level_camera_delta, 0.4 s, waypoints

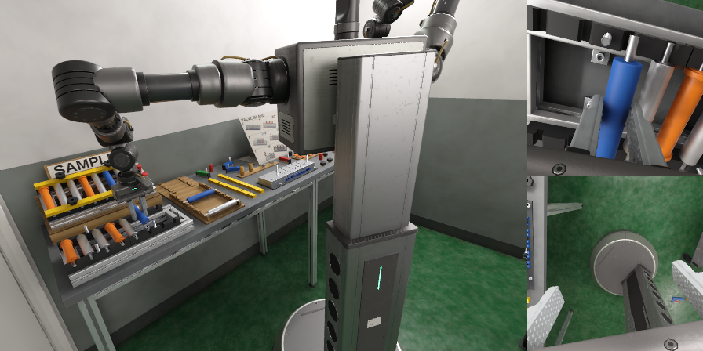R 430 102 1117, 0 100 0, 92 0 -40, 110. L -448 424 771, -4 100 5, -73 0 -69, 24. Base. Camera 525, -3 38 93, 100 7 0

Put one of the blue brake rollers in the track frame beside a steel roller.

R500500500 L499513501500500500490 B500500500
